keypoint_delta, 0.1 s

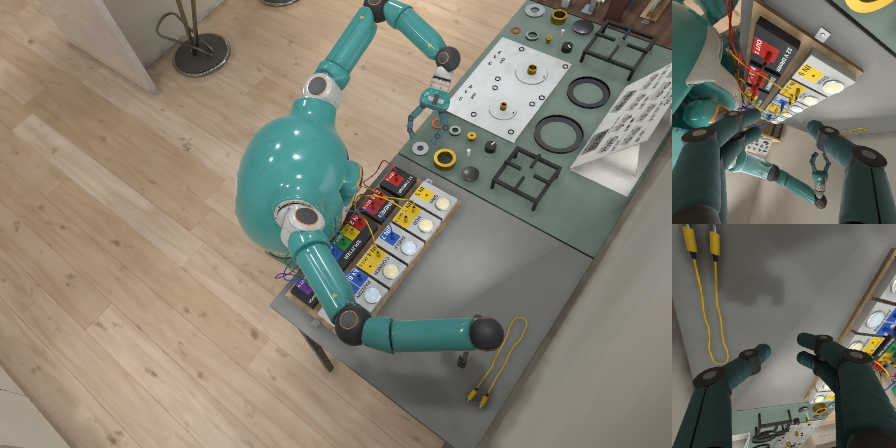R 149 1319 374, -11 95 28, -91 -21 36, 28, tips 0 -23 145, 12 22 147, -12 22 146. L 100 1276 984, -35 69 -64, 94 20 -29, 50, tips 0 34 145, 12 -33 146, -12 -33 147. Base. Camera 1475, -12 87 48, 99 13 0

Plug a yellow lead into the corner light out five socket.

R504517453513504468509509484t500500500i500501499m500500500 L500500500504501499496499502t500500500i500500500m500500500 B500500500
